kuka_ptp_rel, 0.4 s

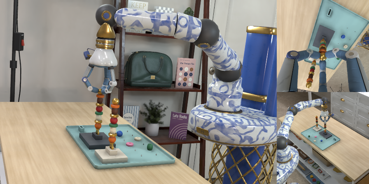R joints -24 65 -80 66 64 91 165, 625 -91 177, 0 0 -100, -90 43 0, 15, tips 0 -16 132, 15 7 133, -12 7 131. Torso joints 528. Camera 1315 866 406, -66 -73 -18, -75 65 9

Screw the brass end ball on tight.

PTP_REL {A1 0.59, A2 -1.40, A3 2.76, A4 -0.63, A5 -2.66, A6 -1.16, A7 -16.22}
GRIP(17.7)
SET_thumb({thumb_x 0.0, thumb_y -5.0, thumb_z 2.3})
SET_index({index_x 8.7, index_y 5.2, index_z 4.8})
SET_middle({middle_x -6.4, middle_y 5.0, middle_z 3.8})
